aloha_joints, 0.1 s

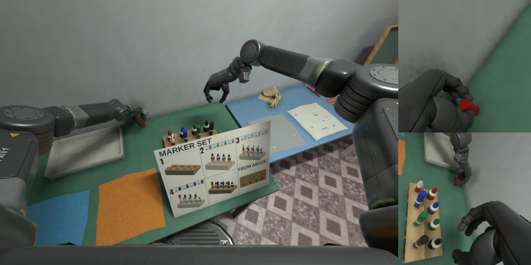R joints 92 26 -99 65 121 -55 -46, 577 -69 252, 0 0 -100, 25 97 0, 30, tips 15 24 125, 24 70 125, 6 69 125, -10 40 66, -22 39 59. L joints 78 35 -119 54 76 -21 39, 634 318 40, 0 0 -100, -100 3 0, 11, tips 15 -35 124, 24 -62 125, 6 -61 125, -10 -41 58, -21 -41 53. Torso joints 392. Base. Head 0 52. Camera 70 1 677, 61 0 -79, 0 -100 0
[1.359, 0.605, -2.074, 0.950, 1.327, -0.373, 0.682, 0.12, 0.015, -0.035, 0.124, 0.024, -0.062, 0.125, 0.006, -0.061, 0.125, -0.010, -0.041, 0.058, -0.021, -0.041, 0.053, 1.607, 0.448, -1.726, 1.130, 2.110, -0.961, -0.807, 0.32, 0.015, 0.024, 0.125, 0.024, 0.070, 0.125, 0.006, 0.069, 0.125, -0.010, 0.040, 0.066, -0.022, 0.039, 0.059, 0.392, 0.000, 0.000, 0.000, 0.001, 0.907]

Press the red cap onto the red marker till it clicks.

[1.435, 0.641, -2.120, 1.047, 1.286, -0.398, 0.759, 0.00, 0.017, -0.047, 0.120, 0.022, -0.055, 0.123, 0.006, -0.056, 0.123, -0.010, -0.042, 0.057, -0.021, -0.041, 0.052, 1.607, 0.448, -1.726, 1.130, 2.109, -0.961, -0.807, 0.31, 0.015, 0.024, 0.125, 0.024, 0.070, 0.125, 0.006, 0.070, 0.125, -0.010, 0.040, 0.066, -0.021, 0.039, 0.059, 0.392, 0.000, 0.000, 0.000, 0.001, 0.907]
